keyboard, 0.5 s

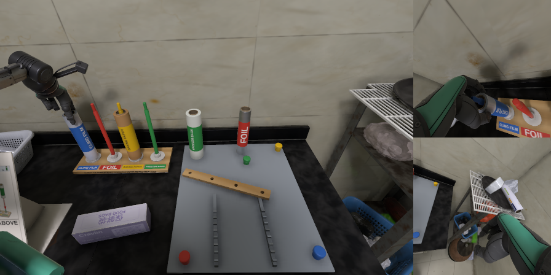R 418 222 121, 0 100 0, 52 0 85, 11, tips 14 28 124, 15 65 125, 7 44 74, -10 41 66, -22 39 60. L -460 348 572, 0 100 0, 54 0 -84, 38, tips 14 -19 124, 24 -72 125, 6 -72 125, -10 -43 56, -22 -42 51. Base. Head 23 34. Camera 1354, -2 62 78, 100 3 0

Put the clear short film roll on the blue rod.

L> r1 z10 thumb 0 10 1 index 0 -9 0 middle 0 -9 1
